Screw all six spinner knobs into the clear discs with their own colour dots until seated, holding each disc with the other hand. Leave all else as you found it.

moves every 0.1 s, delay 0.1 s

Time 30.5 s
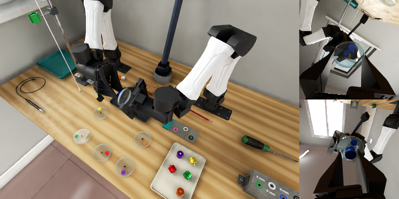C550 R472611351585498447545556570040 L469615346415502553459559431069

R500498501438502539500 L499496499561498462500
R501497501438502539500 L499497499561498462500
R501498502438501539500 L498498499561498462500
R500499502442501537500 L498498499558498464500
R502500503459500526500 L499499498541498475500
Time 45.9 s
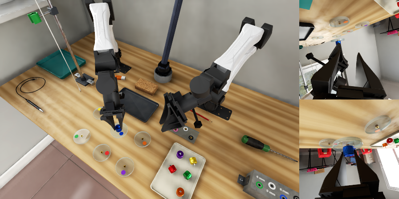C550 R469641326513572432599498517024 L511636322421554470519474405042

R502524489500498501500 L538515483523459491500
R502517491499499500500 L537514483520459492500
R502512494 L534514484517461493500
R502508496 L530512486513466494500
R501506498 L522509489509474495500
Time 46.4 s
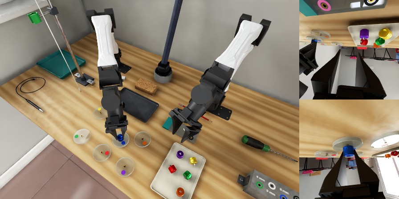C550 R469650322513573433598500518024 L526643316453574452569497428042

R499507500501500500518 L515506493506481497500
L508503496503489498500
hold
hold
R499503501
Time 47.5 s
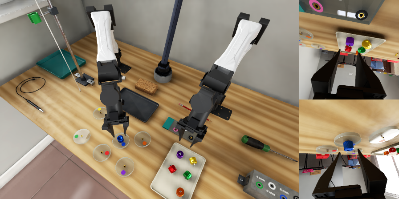C550 R469644324513573433598500519050 L531645314467579449582498443042

R512500458497498499500
R510508465
R506510478
R505508486501498500500
R504505492
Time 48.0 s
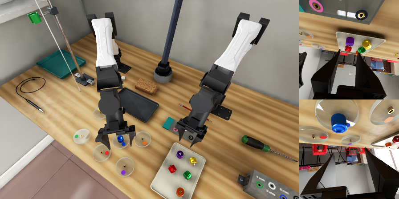C550 R472641309515570430598499520075 L531645314467579449582498443042

hold
hold
hold
R502508497
R503514493
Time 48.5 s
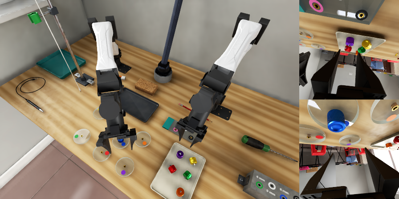C550 R473642307516569430598499521075 L531645314467579449582498443042

R503523490501500500500
R504527487
R505527484
R505522481 L501500498
R505515481 L499505496
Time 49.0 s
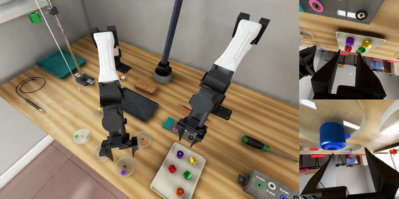C550 R475652302516570431598499521075 L531645313467579449583498444042

R505509483500501500500 L496512493501499499500
R504507486 L494520490
R503510488 L494527489502499499500
R502511493 L493527490502500499500
R503509495 L494523490502500499500
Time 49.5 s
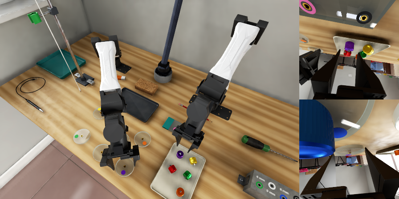C550 R476653295515569429598499520074 L529653310468581450583498444042

L495517492
L498513495
hold
hold
hold
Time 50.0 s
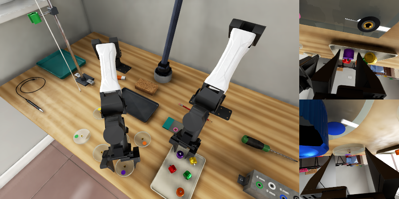C550 R476653294516569429598499520075 L527657307468581451583498444042

R500509501502500500487 L500502500500500500475
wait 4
R500509502502500501492 L501502500500500500492
hold
L501502501
hold
R500508502
R499499506
R497487512501500500500
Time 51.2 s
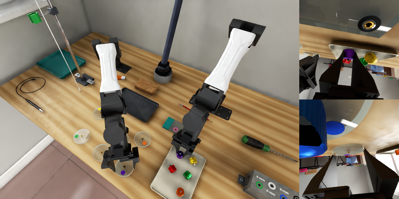C550 R476653294516569429598499521068 L527657307468581451583498444024

R496470522
R495454530
R493451536498500500500
R491460541497501500500
R488475548
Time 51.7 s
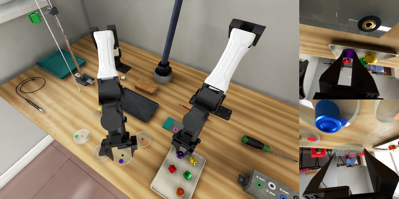C550 R473641305515570431598499520068 L527657307468581451583498444024

R486488552499502500500
R483495553
R481497554499502500500
R482499553499502500500
R485503551499502500500
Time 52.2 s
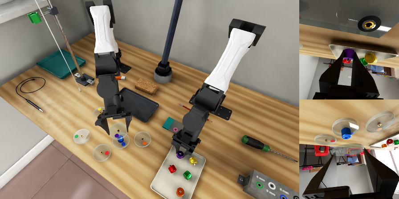C550 R467637328513570430598499518068 L527657307468581451583498444024

R487511545499502499500
R487519538
R490527524499501500500
R495530512
R498524504
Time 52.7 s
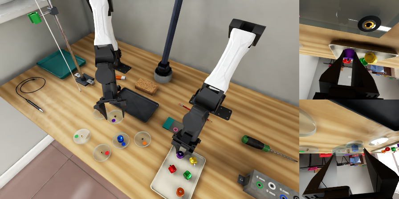C550 R462646345512571431599499516068 L527657307468581451583498444024

R498517499
hold
hold
hold
R498505499
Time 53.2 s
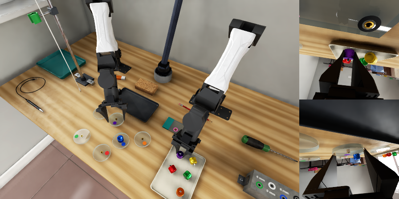C550 R462651345512570430599499516068 L527657307468581451583498444024

R498508498
R497509497500501501500
R497509496
R497507496
R498505497 L501500501
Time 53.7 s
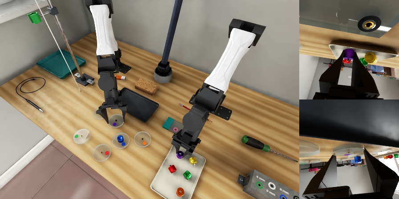C550 R461654345511570430599499515068 L527657307468581451583498444024

L502493503
R498506501501500501510 L502482506501500500500
L493467511505501505500
R498504502 L479454516510503510500
R498496505501500500500 L462454522519506516500
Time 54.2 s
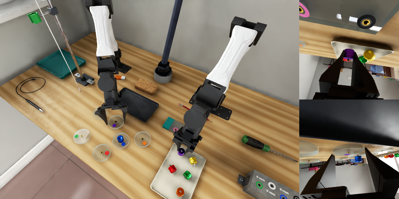C550 R461654344511569429599499515075 L527653310468582453582500443024

R498485508500500500500 L450459527527507519500
R500468514496502498500 L444466531533507520500
R501455519491504495500 L440469535536507519500
R503449521485507490500 L438470536539507516500
R506451521479508485467 L437470536540507514500
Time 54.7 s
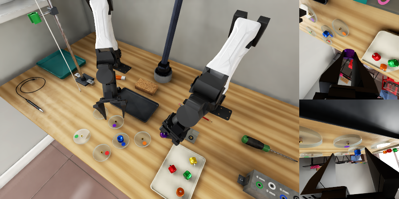C550 R461645347512566426599497513075 L508636321443582490572543445024

R508454521475509481500 L437470536541507511500
R509455520473510478500 L439470538542507509500
R510454519473509476500 L440470536543507506500
R510454517473507476500 L442470534542507504500
R508459516475504478500 L449473529538507502500
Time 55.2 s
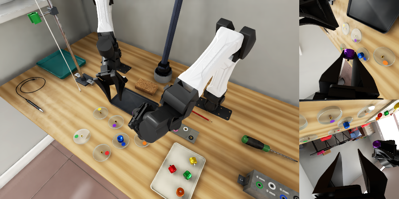C550 R464624356514532406596473505042 L481623337433561542557579478024

R506466514479502481500 L458476526533506500500
R504476511485501485500 L469482520525505499500
R503483507490501490500 L478488514517504500500
R502490504 L487494507509502501500
L493497503
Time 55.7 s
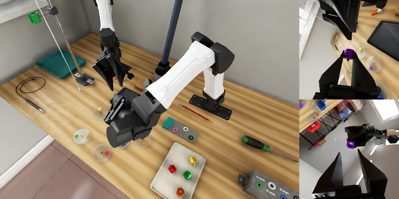C550 R466610361513500401586450511042 L464614348437534570557582511024

L496498501502501501500
R501499501499500499500
hold
hold
R500500498499500499500
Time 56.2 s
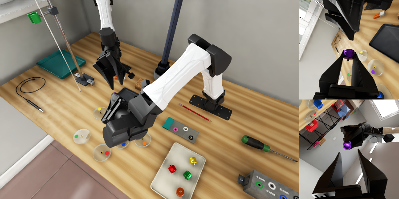C550 R467609361513499401586450512042 L463614348438533571557581512024

R499501494498500498500
R499503487497501498500
R498504481497502498500
R499504478
R500500477498501499500 L499498501
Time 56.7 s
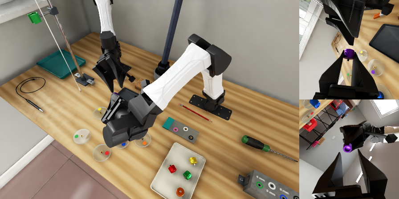C550 R466611356512496401585448512042 L463614348438533571557581512024

R500497480
R500497483498500499500
R500498488
R501498492
R501498495
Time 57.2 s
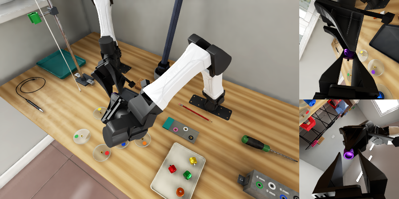C550 R467610349512494401585448513042 L463614348438533571557581512024

hold
hold
hold
R500498499500500500475
hold
hold
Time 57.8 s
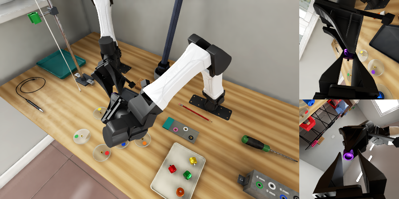C550 R466610349511495401585448512024 L463614348438533571557581512024

hold
hold
R501498499499499499492
hold
hold
L499499501501500501524
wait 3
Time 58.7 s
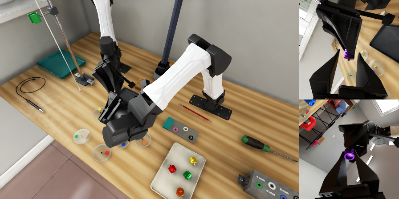C550 R466610349511495401585448512024 L463614348437532571556582513048

R501498501 L501499501
R500497506 L501499496
R499497512 L502499491
R499497518 L502499484
R498497519 L504501480498501500460
R498498514 L510507488490504502460
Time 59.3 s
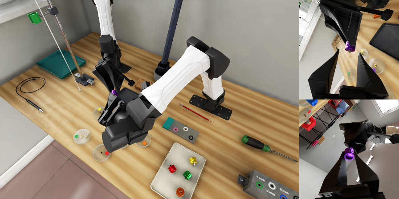C550 R466610354512494401585448513024 L464613343438532571556582512040

R498499507500500501500 L516515500479509504461
R495501499504500509500 L524526512465515506500
R489505493509499519500 L530531516454520508500
R480507486515497531500 L537533523448525509500
R472509482520495539500 L539534525446527510500
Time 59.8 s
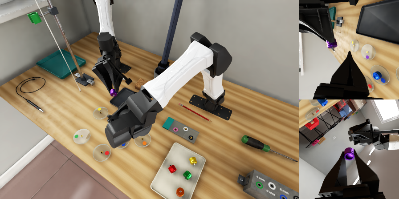C550 R463613354512504401591460510024 L472623346447558562548581466000

R468509480522491542500 L538537524446529509500
R468513480524488543500 L534537521446530508500
R468515481524484540500 L525534516446531505500
R470517482525480538500 L513528510445531504500
R476519484526476535500 L499521504445532502500
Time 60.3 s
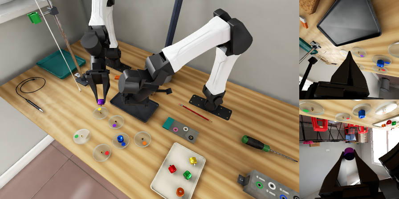C550 R449619345513549414595520526024 L485639356457589517503520402000

R487521488528471533500 L487515500445532500500
R501525495529467530500 L480511498445532498500
R510529500530464528500 L475511497445531497500
R521531504529461525500 L472514496446529496500
R526531506529459523500 L470517494449526496500
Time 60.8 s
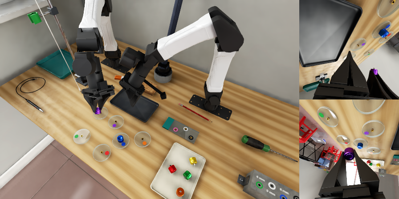C550 R449631342516586451555533577024 L476645355453581464460444427000

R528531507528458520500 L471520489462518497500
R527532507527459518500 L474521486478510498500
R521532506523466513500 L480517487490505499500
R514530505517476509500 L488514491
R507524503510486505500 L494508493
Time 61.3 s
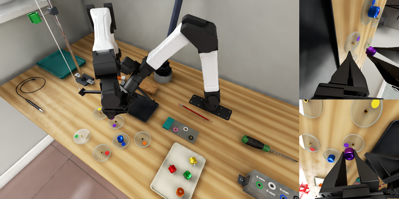C550 R459643345510599491503509600024 L466652351447567447448426458000

R503516501
R501508500
hold
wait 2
R502503501501496496500 L497503497
R504504501501493491500 L496505495500499500500
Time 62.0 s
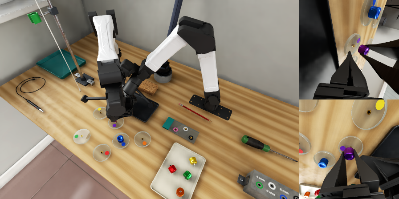C550 R460648345508600497494503600024 L465653349447566447448425459000

R505503502501491490500 L497508496
R502501502500493491500 L498510498
L499509499
L500508499501500500500
L503511500502500498500
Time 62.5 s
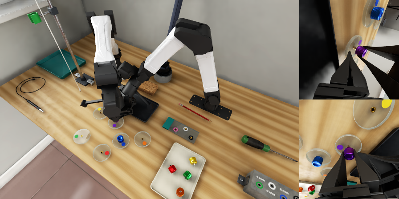C550 R461650346519598500485502599024 L464655348447566446449425458000

R500496499 L505514501502501496500
L507519502504501495500
L510525504505502494500
L513532506507502492500
L516537507508503490500
L517539507508503489500
hold
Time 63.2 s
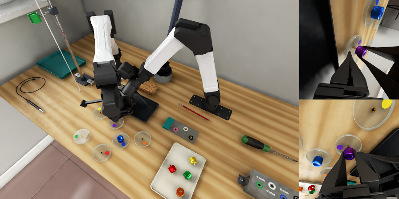C550 R461650346519598500485502599024 L464656348446565447450424458000

hold
R499497499498500499500
R498498499
R498499499
hold
R499499499
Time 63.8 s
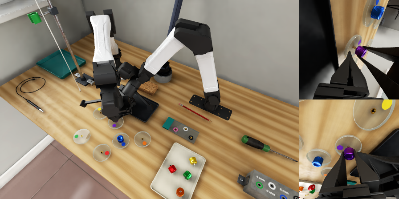C550 R460650346520598500486503599024 L464656348446565447450424458000

R499501499
R499501500
R500501501
R500502502501500500500
R498503502
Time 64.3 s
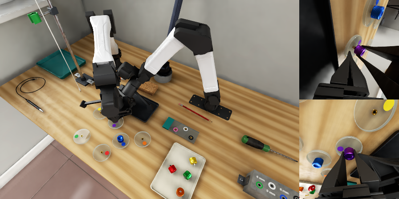C550 R461651346520598499485504599024 L464656348446565447450424458000

R498504503502500500500
R500506504
R499506504
R498506505503501500500
R499507505
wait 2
R499506503502519500500
R499505501502538499500
R499505501502552498500
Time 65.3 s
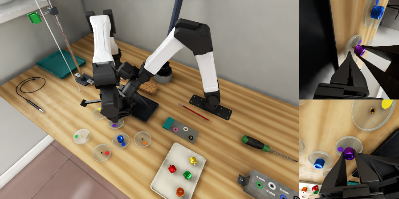C550 R460651346520598497497504600024 L464656348446565447450424458000

R500505502502556498500
R501505502502558498500
R501505502502558499500
R501505502502558498500
R501504502502554498500 L517536507508503489500
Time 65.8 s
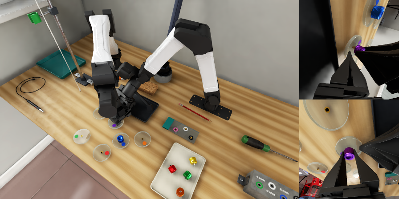C550 R460651347514598483573501568024 L464656348446565447450424458000

R501505502502538499500 L510521505504502494500
R502505502501520499500 L505505503501500498500
R500504501 L510496506500500499500
R500503501 L518490510
R501494502 L527484512501503498500
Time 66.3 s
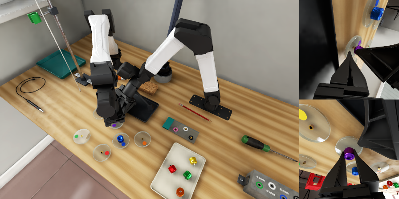C550 R460651347508598479594499533024 L467655350446565446450424458000

R501482502499498498500 L532479510501505500540
R503468501488485492500 L537480502502506502540
R509456499474470485500 L540486495506506503540
R511452500463460483500 L537488490518500509540
R511455500456457486500 L529486487532492517527
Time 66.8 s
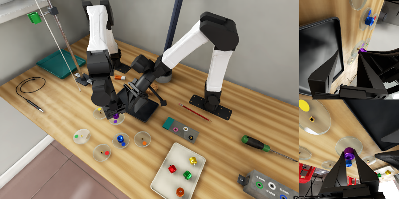C550 R462642348524592468585496553024 L480648350441566453449425458059

R512462501452456491500 L517482486543483524500
R512466503449457495500 L507481489549479525500
R511467504446458500500 L500482491552478524500
R509465505442461503500 L499483491554478522500
R509464504440464506500 L498482490555479520500
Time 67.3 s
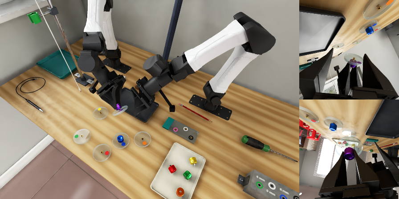C550 R467626349566548442534549580024 L484640345425564483494468406075

R509464504438466509500 L495479490555480520500
R509465504437469512500 L493476489556482519500
R508465506437471513500 L492473487557484519500
R507468506442476512500 L493475486559488516500
R506474506450480511500 L493477486560492514500
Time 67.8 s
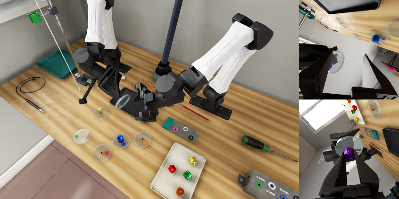C550 R470612350587510452497599516024 L481631341411544509517552416075

R504482506462485509500 L493477486561496511500
R503488506473490507500 L493476486561499507500
R502494504484494504500 L493474485561504503500
L493474485560508499500
L491476486557513493500
